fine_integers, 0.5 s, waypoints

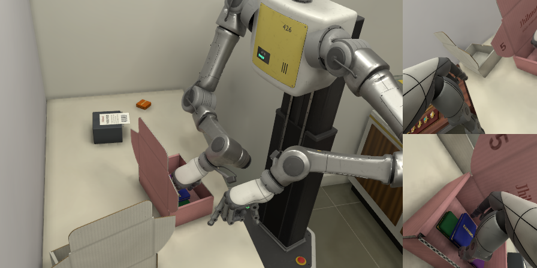R 504 57 48, -3 -41 -91, 100 -8 0, 46, tips 12 13 134, 16 102 137, 7 49 68, -11 47 60. L 526 349 197, 8 -3 -100, -93 37 -9, 74, tips 9 10 133, 16 -113 134, 7 -47 80, -11 -43 71. Base. Camera 1082 924 1037, -48 -65 -58, -83 56 7
50376,5691,4824,20687,19179,-4409,4610,1242,1304,13401,1576,10169,13712,719,4899,6792,-1062,4689,6021,52553,34896,19707,-17381,25536,-1095,7398,872,1033,13293,1630,-11276,13407,715,-4694,7958,-1090,-4349,7096,0,0,0

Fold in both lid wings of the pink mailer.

49597,1230,12140,21046,21492,-1692,6256,991,-107,13409,1676,10769,13612,719,4750,7827,-1057,4429,6963,52539,34902,19707,-17375,25528,-1103,7393,837,975,13302,1625,-11268,13418,716,-4684,7919,-1094,-4380,7072,8,1,-2
